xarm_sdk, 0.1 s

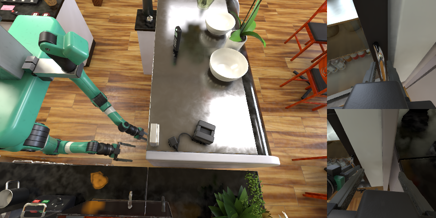R 329 -209 966, 80 -4 -60, -13 -99 -10, 80. L 443 -88 840, 76 -21 -61, -26 -96 0, 24. Base. Camera 510 -307 1967, 1 39 -92, 100 3 3
right.set_servo_cartesian([329.1, -208.7, 966.0, -170.2, -52.5, -15.2])
right.set_gripper_position(850)
left.set_servo_cartesian([443.5, -87.7, 840.3, -179.6, -52.3, -15.6])
left.set_gripper_position(252)
base.move(0.0, 0.0, 0.0)

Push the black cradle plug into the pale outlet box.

right.set_servo_cartesian([329.6, -208.2, 966.4, -170.0, -52.7, -15.1])
left.set_servo_cartesian([431.2, -84.4, 851.6, -179.6, -52.3, -15.1])
base.move(0.0, -0.1, 0.0)
